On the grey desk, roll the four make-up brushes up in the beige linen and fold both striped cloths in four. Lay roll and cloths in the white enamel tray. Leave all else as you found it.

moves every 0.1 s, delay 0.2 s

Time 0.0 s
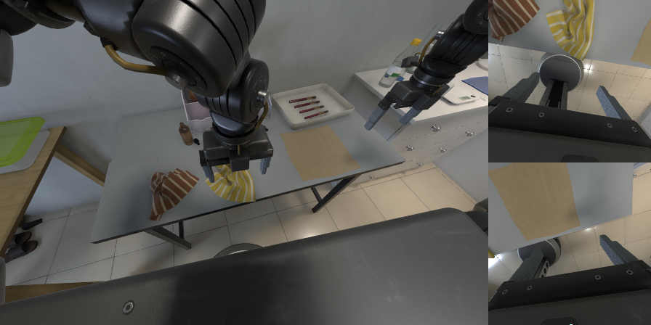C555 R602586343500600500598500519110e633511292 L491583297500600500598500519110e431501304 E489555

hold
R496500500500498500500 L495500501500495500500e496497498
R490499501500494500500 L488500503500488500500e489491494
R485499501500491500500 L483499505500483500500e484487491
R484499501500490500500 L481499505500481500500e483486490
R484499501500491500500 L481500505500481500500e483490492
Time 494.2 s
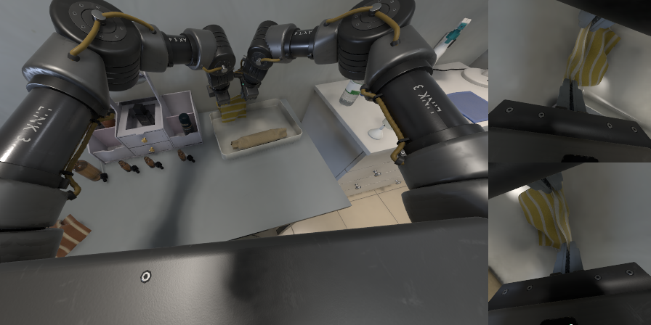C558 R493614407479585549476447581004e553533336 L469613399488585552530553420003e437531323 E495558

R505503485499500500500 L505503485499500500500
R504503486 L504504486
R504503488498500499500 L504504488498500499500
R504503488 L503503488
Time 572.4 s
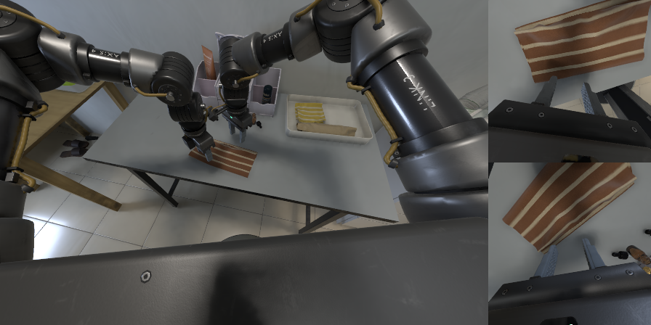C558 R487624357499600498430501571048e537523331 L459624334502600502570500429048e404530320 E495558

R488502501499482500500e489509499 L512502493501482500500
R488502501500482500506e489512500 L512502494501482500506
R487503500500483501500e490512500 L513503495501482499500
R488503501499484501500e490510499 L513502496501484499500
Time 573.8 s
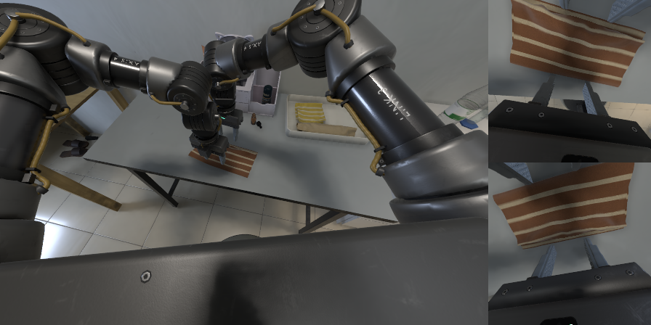C558 R478626357499600495406500535054e528529330 L468626330502600505594500465054e412533322 E495558

Le512474496
R500502499 L500501500e512478496
R500507498 L501507501e509491499
R500512497 L502512502e506504502
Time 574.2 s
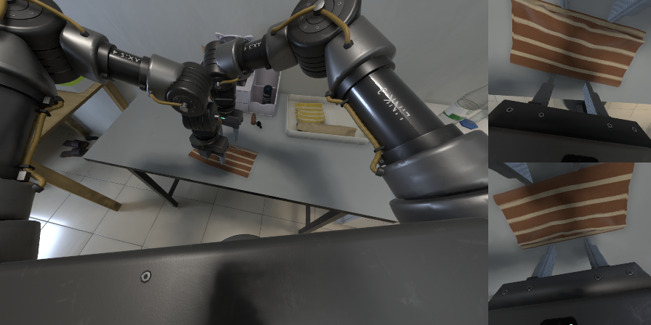C558 R478626357499600495406500535054e528529330 L468626330502600505594500465054e415525321 E495558

R500515496 L503515502e505512504
R500515496500500501500 L502515502e505510503
R501514496 L503515502e509505502
R501513497 L503513502e511500501
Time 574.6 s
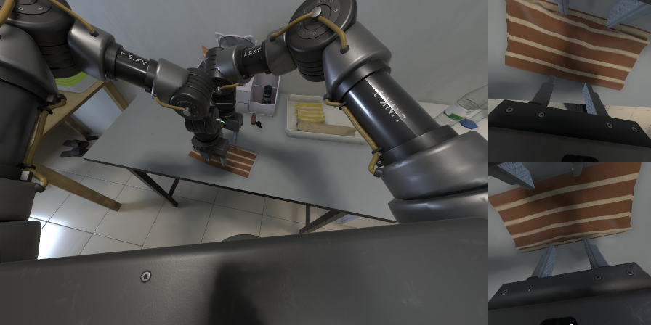C558 R478630356499600495406500535054e528532330 L469630331502600505594500465054e418525321 E495558

R500510498 L502509501e508500501
R500506500 L500506500e503501501
R500504500 L500505500e503502501
R500504500 L500505500e504499500
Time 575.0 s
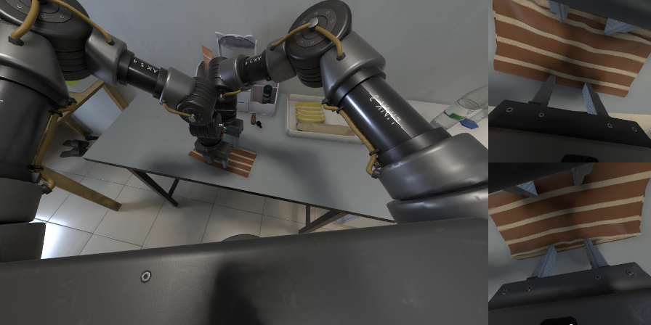C558 R478635355498600495406500535054e528535331 L470635332502600505594500465054e421526322 E495558

R500505500 L500504500e500504501
R500505500e501508502 L500504500e496506501
R500504500e502509502 L500504500e495510502
R500504500e502509501 L500504500e496510502
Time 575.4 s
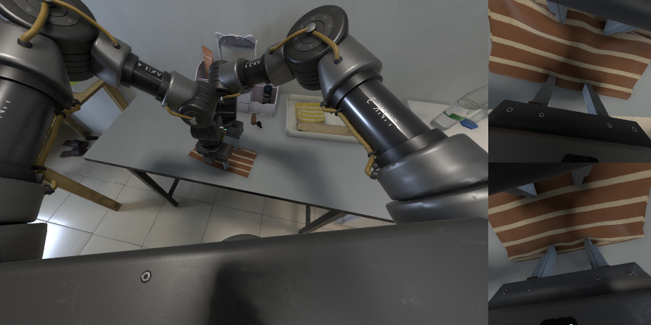C558 R478637355498600495406500535054e528537331 L470637332502600505594500465054e423527322 E495558

hold
hold
R500503500500500500495 L500502500500500500495
hold
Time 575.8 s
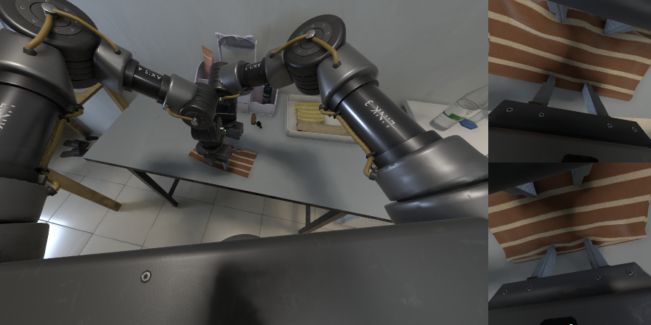C558 R478638355498600495406500535054e529540332 L470638332502600505594500465054e421530323 E495558

hold
hold
R500502500499500500495 L500502500500500500495
hold
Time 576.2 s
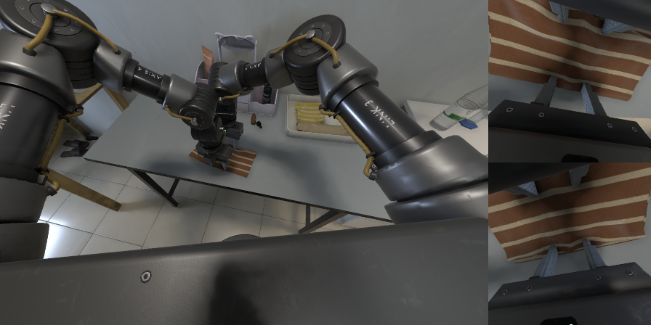C558 R478638355498600495406500535049e529540332 L470638332502600505594500465049e421530323 E495558

R500503500500500500500
R500502500500500500494 L500502500500500500495
hold
hold
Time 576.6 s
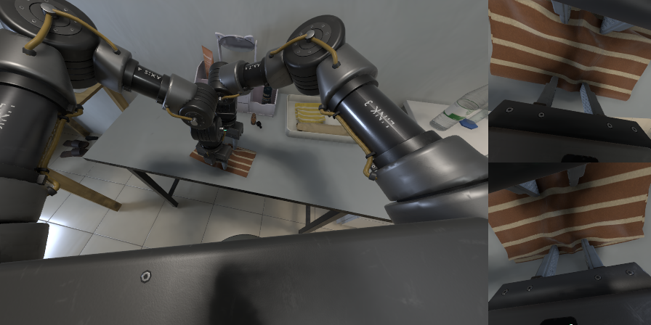C558 R478638355498600495406500535045e529540332 L470638332502600505594500465044e421530323 E495558

R500502500500500500495 L499502500499500500495
hold
hold
R500503500500500500495 L500502500500500500495
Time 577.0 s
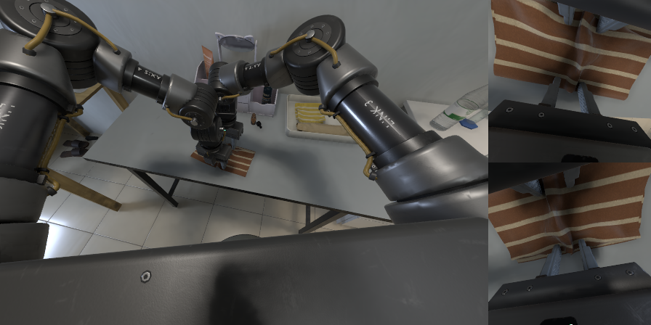C558 R478638355498600495406500535034e529540332 L470638332502600505594500465035e421530323 E495558

hold
hold
R500502500500500500495 L500502500500500500495
hold
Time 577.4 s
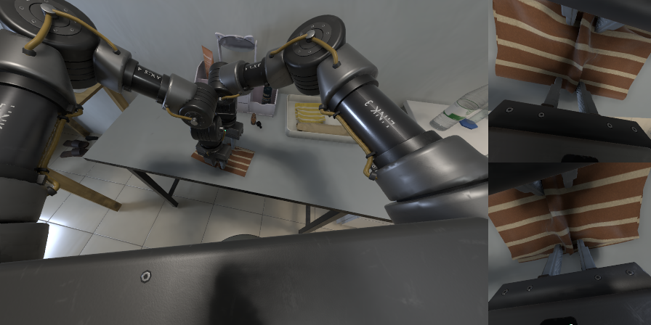C558 R478638355498600495406500535029e529540332 L470638332502600505594500465030e421530323 E495558

hold
R500502500500500500494 L500502500500500500494
hold
hold
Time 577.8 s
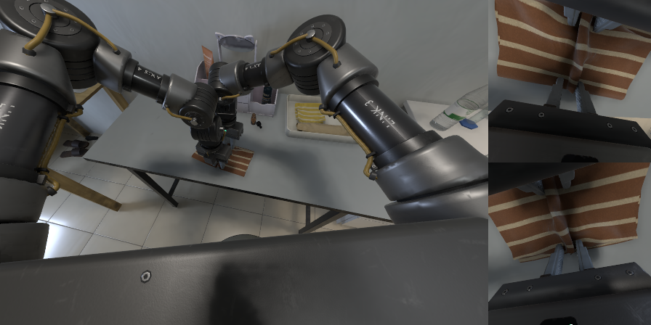C558 R478638355498600495406500535025e529540332 L470638332502600505594500465025e421530323 E495558

R501503501499500500495 L499502500500500500495
hold
hold
R500503500500500500495 L500502500500500500495
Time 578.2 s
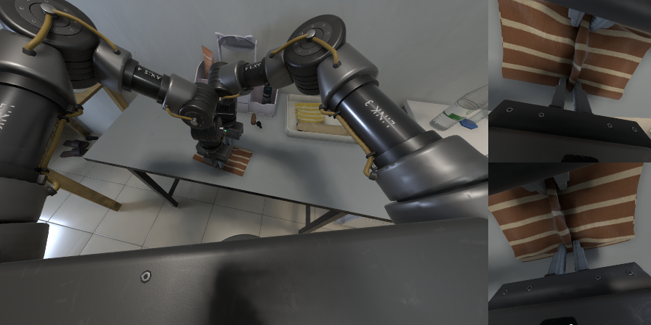C558 R478638355498600495406500535015e529540332 L470638332502600505594500465015e421530323 E495558

hold
hold
R500503500500500500496 L499503500499500501496
R500503500500500500496 L499503500499500501496
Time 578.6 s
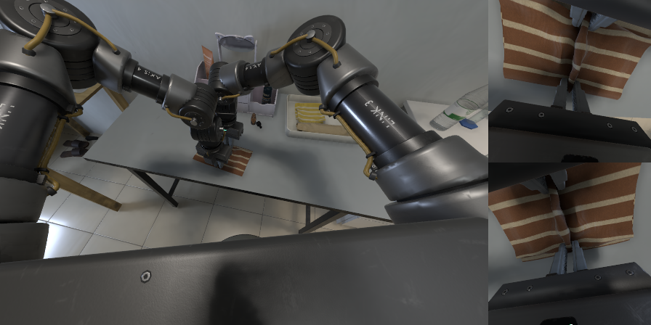C558 R478638355498600495407500536012e529540332 L470638332503600505594500465011e420530323 E495558

hold
R500503500500499500490 L499503501500500500495
L499503501500500500495
L499503500500500500495
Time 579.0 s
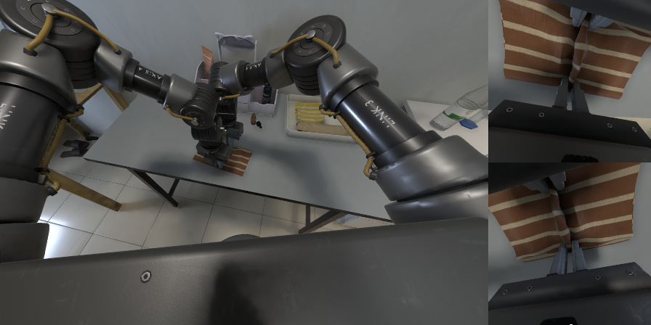C558 R478638355497600495407499536011e529540332 L470638332502600505594500465009e421530323 E495558

hold
hold
hold
hold
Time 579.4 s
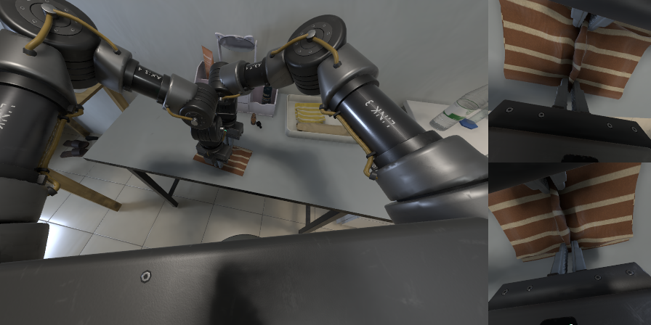C558 R478638355497600495406499535009e529540332 L470638332502600505594500465007e421530323 E495558

hold
hold
hold
L499502501500500500490
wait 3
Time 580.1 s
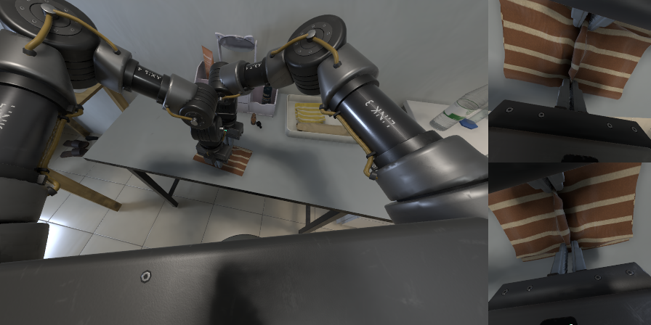C558 R478638355498600495406499535009e529540332 L470638332502600505594500465004e421530323 E495558

hold
R500502500500500500508
hold
R500502500500500499510
R500501500499500499504
R500501501500500502500
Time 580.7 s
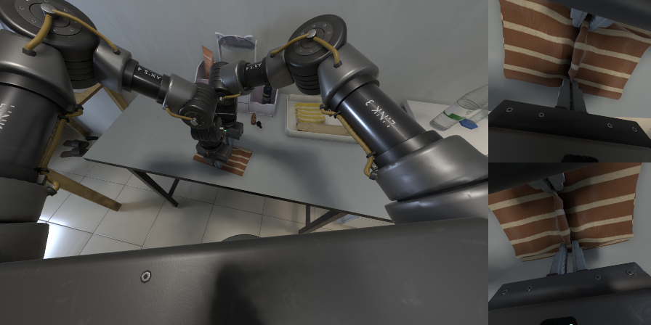C558 R478638355497600495406499535017e529539332 L470638332502600505594500465003e421530323 E495558

R500501501503501508500
R501499500505501514500
R501499500506501517500
R500498500506501518500
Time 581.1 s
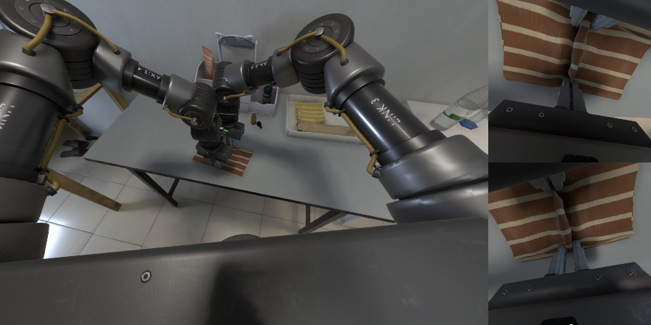C558 R479637355492600498407493535015e533539333 L470638332503600505594499465003e421530323 E495558

R499498500507501518500
R499498500506501516500
hold
R499500500501500504500
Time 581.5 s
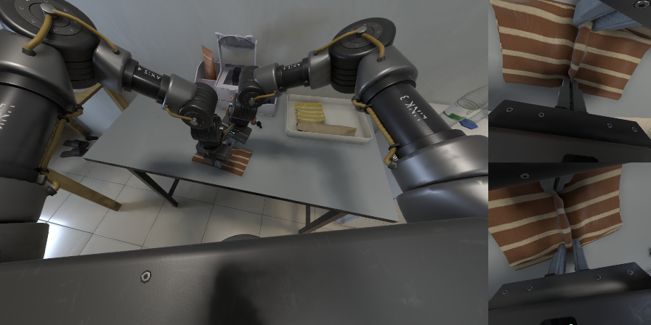C558 R479636355468595507412468535015e552542337 L470638332502600505594500465003e421530323 E495558

hold
R500500500500500500495
R500501500
hold
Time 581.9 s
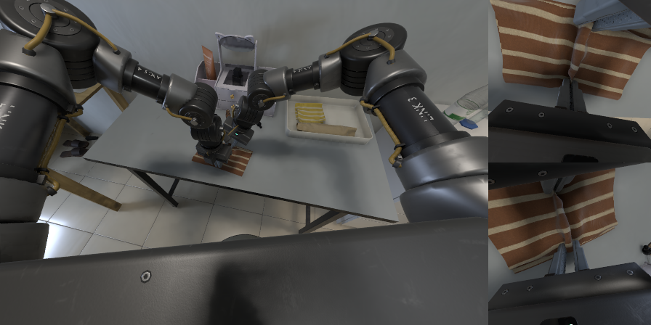C558 R479636355463592509414462534015e558543337 L470638332502600505594500465003e421530323 E495558

hold
R500500500500500500496
R500501500500500501496
hold
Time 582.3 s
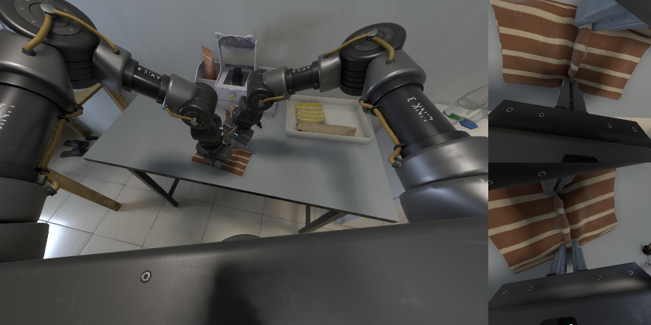C558 R478636355463593509414463534010e558543337 L470638332502600505594500465003e421530323 E495558

hold
R500501500500500499495
hold
hold
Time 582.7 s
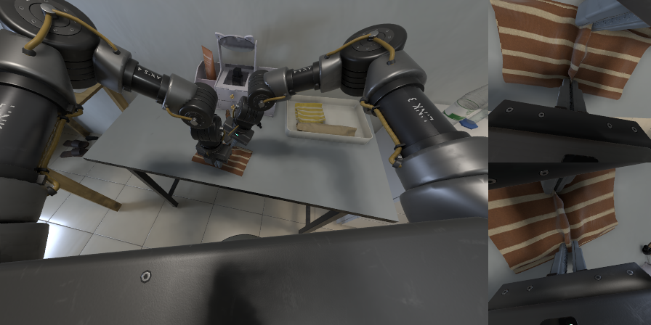C558 R478636355463592509414462534010e558544337 L470638332502600505594500465003e421530323 E495558

hold
hold
hold
hold
hold
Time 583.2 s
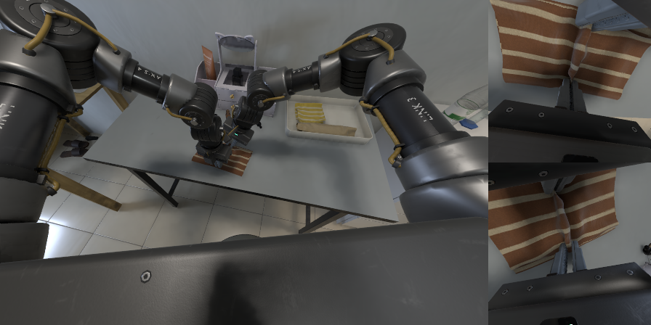C558 R478636355463593509414463534010e558543337 L470638332502600505594500465003e421530323 E495558

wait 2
R499501500498500497510
R499500501497499493513
R499499501496499491500
R499499501497500491500
R499500501496500490500
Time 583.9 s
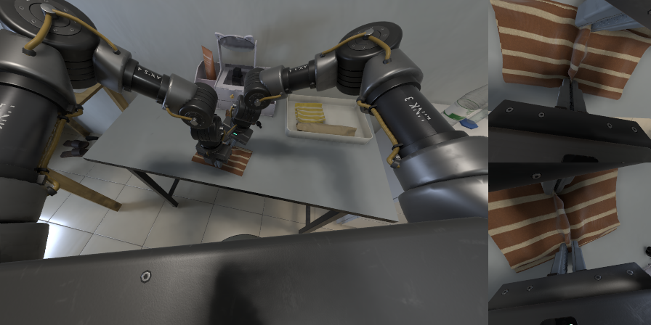C558 R478636355467594507412467535015e554542337 L470638332502600505594500465003e420530323 E495558

R499500501496500489500
R499501500496499489500
R499501500496499489508
R499501501496499489500
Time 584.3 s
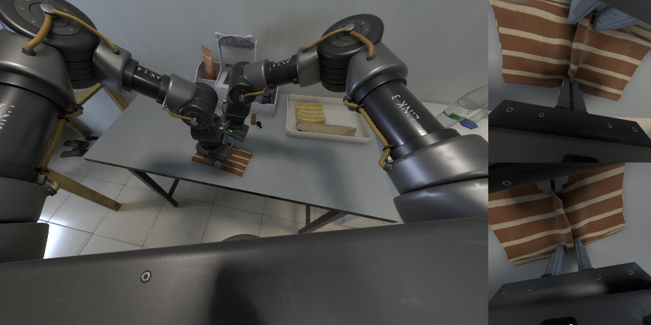C558 R478636356481598501408481536023e543540336 L470638332502600505594500465003e421530323 E495558

R499501501496500490500
R499501500498500493500
R500500500
hold
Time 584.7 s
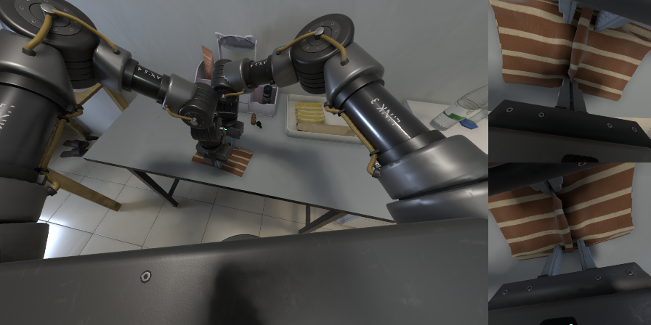C558 R478636356495600495406497535031e531540333 L470638332502600505594500465003e421530323 E495558

hold
hold
hold
hold
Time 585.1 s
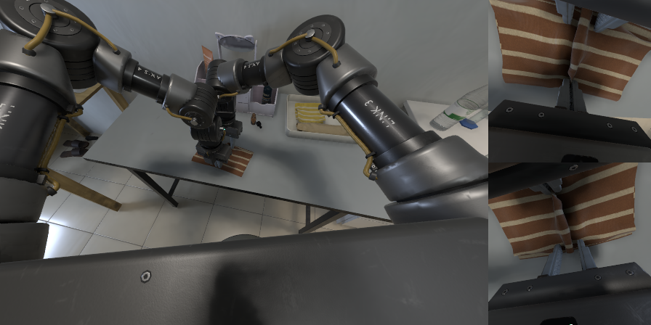C558 R478636355498600495406500535031e528539332 L470638332502600505594500465003e421530323 E495558

R499501501
R498501501
R497502501
hold
R499502501
R499503501
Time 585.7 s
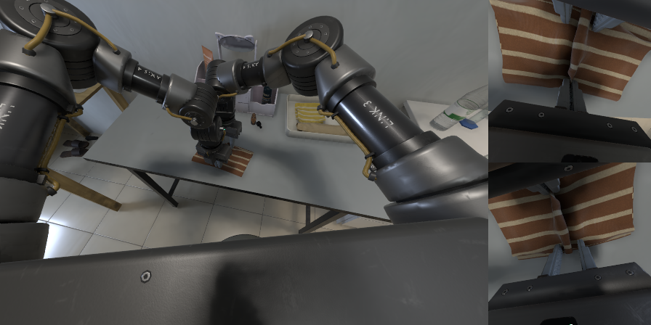C558 R477637356498600495406500535031e527540332 L470638332502600505594500465003e421530323 E495558

R499504500
R500504500
hold
R500503500500500500496
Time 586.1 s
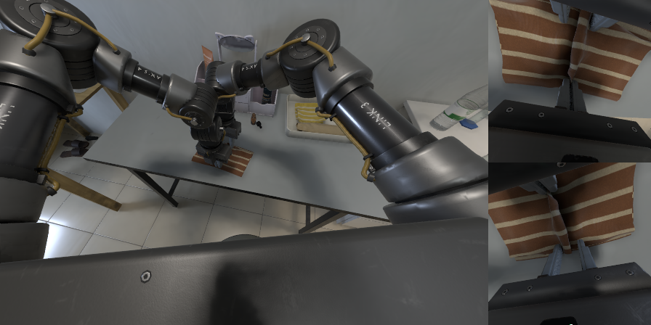C558 R477638356498600495406500535031e527541331 L470638332502600505594500465003e421530323 E495558

hold
R501503499499500500496
hold
hold
hold
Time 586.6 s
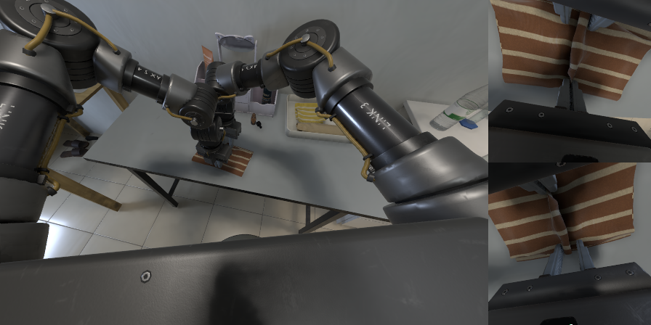C558 R477638356498600495407500535027e527541332 L470638332502600505594500465003e421530323 E495558

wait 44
R500503500500500500496
hold
R501503499
hold
hold
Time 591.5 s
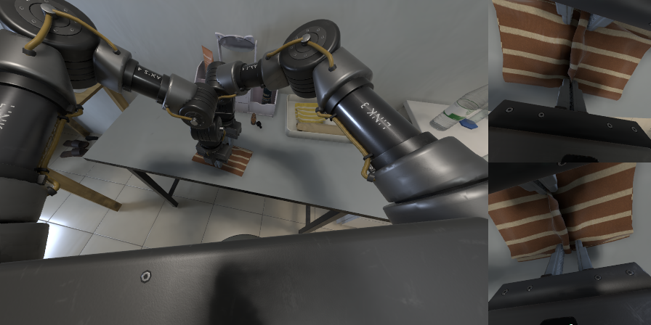C558 R477638356498600495407500536023e527541332 L470638332502600505594500465003e421530323 E495558

hold
R501503500500500500496
hold
hold
hold
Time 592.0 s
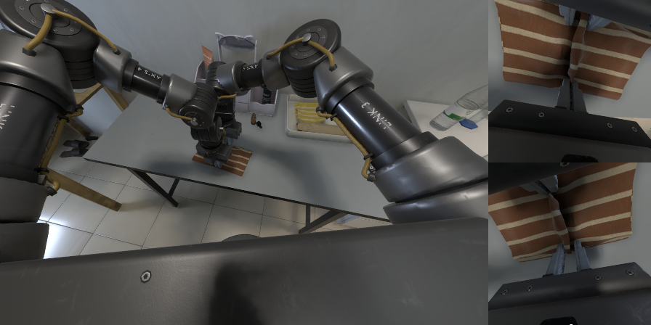C558 R477638356498600495407500535019e527541332 L470638332502600505594500465003e421530323 E495558

R501503500499500500496
hold
hold
R501503500
